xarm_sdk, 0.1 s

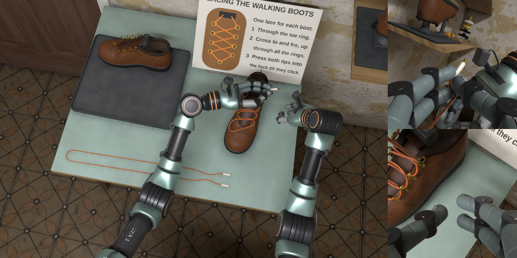R 758 -111 924, 40 37 -84, 73 -68 5, 9, tips 0 -13 145, 12 13 147, -12 12 146. L 753 -27 1032, 47 -88 6, -85 -43 29, 0, tips 0 7 145, 12 -5 147, -12 -4 146. Base. Camera 150 20 2144, 35 11 -93, 31 -95 1
right.set_servo_cartesian([757.6, -111.4, 923.9, 176.9, -32.8, 48.9])
right.set_gripper_position(58)
right.move_thumb(0.0, -13.4, 145.3)
right.move_index(11.5, 12.6, 147.1)
right.move_middle(-11.5, 12.0, 146.2)
left.set_servo_cartesian([753.2, -26.8, 1031.7, 78.5, -72.6, 39.0])
left.set_gripper_position(0)
left.move_thumb(0.0, 7.4, 145.4)
left.move_index(11.5, -4.8, 147.4)
left.move_middle(-11.5, -4.2, 146.5)
base.move(0.0, 0.0, 0.0)

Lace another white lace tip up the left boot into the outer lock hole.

right.set_servo_cartesian([757.7, -111.6, 923.9, 176.8, -32.9, 48.9])
right.set_gripper_position(55)
right.move_thumb(0.0, -13.3, 145.3)
right.move_index(11.5, 12.7, 147.0)
right.move_middle(-11.5, 12.1, 146.2)
left.set_servo_cartesian([748.2, -30.5, 1064.6, 47.4, -67.3, 73.4])
left.move_thumb(0.0, 1.8, 143.2)
left.move_index(11.5, 0.2, 144.9)
left.move_middle(-11.5, -1.0, 145.3)
